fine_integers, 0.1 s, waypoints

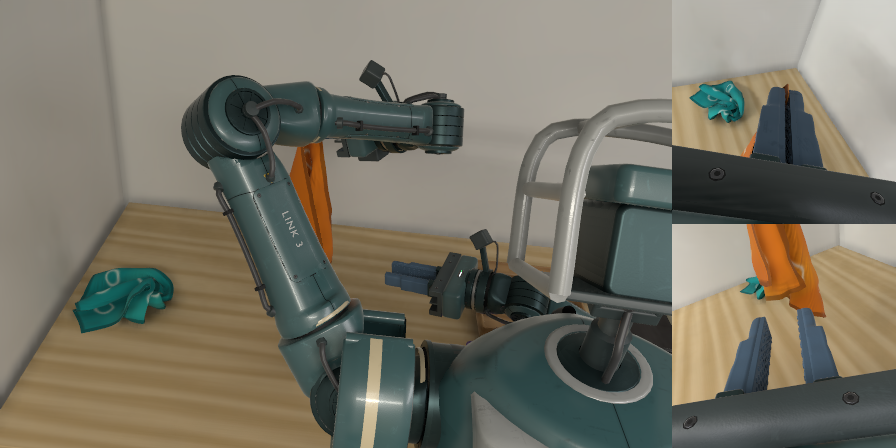R 397 163 1024, 35 92 -17, 93 -36 1, 22. L 452 314 1240, 48 81 -34, 86 -51 1, 2. Base. Camera -428 264 1675, 82 0 -57, 6 -99 8
39665,16349,102415,-16174,-11217,-13700,2240,45199,31397,123992,-19020,-10960,-13402,175,0,0,0

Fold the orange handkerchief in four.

39738,16425,102330,-16204,-11263,-13647,2240,45156,31312,124048,-19095,-11010,-13321,20,0,0,0
